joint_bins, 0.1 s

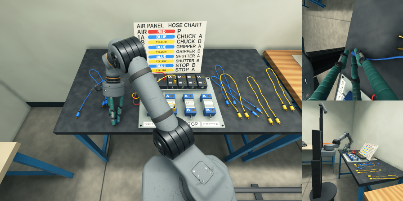R joints -39 5 49 88 -3 88 30, 356 353 20, -59 5 -80, 46 84 -29, 27. Torso joints 715. Base. Head 0 55. Camera 11 168 689, 57 0 -82, 0 -100 0

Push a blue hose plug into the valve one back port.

127 128 120 132 127 128 131 53 128 128 128 128 128 128
